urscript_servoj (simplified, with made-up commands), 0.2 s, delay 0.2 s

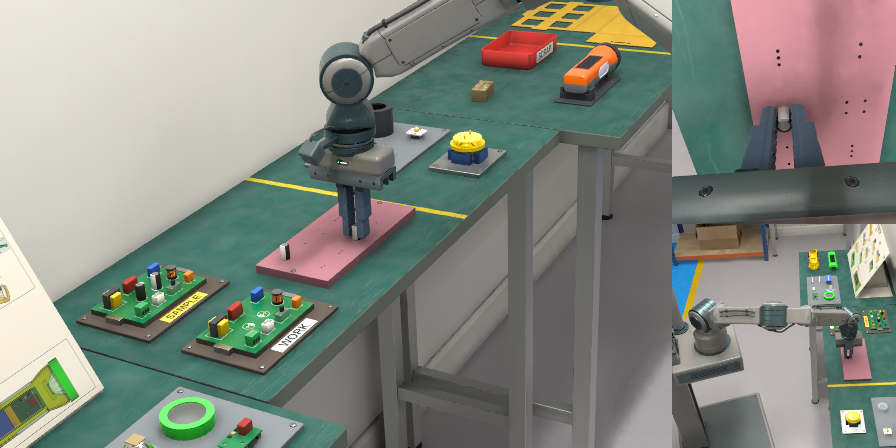R joints -129 -66 -124 83 -59 63 122, 626 -202 31, 1 -1 -100, 96 -26 1, 11. Torso joints 511. Camera 228 1155 700, 27 -86 -42, -96 -27 -7
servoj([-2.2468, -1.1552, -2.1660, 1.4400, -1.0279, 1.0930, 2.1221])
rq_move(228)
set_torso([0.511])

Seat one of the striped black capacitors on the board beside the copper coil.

servoj([-2.2406, -1.1247, -2.1457, 1.4437, -1.0060, 1.1208, 2.1175])
rq_move(255)
